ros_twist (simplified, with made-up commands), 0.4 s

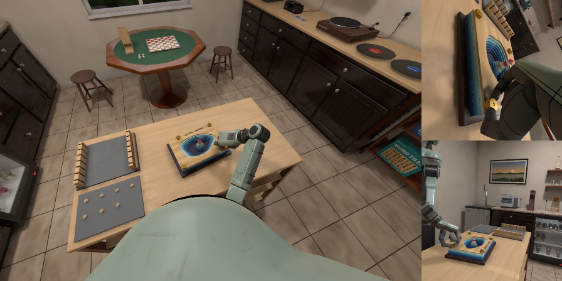R 587 -166 63, 35 -8 -93, 32 95 4, 6, tips 22 37 128, 24 73 131, 8 52 86, -13 49 76. Base. Camera 103 -10 796, 59 -9 -80, -15 -99 0

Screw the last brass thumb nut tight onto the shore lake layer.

twist: {linear: {x: -0.008, y: -0.006, z: -0.002}, angular: {x: 0.15, y: 0.20, z: -1.38}}
gripper: {position: 0.000}
thumb: {thumb_x: 0.000, thumb_y: 0.000, thumb_z: 0.000}
index: {index_x: 0.000, index_y: 0.000, index_z: 0.000}
middle: {middle_x: 0.000, middle_y: 0.001, middle_z: -0.012}
ring: {ring_x: 0.000, ring_y: 0.000, ring_z: -0.007}
cmd_vel: {linear: {x: 0.000, y: 0.000}, angular: {z: 0.000}}
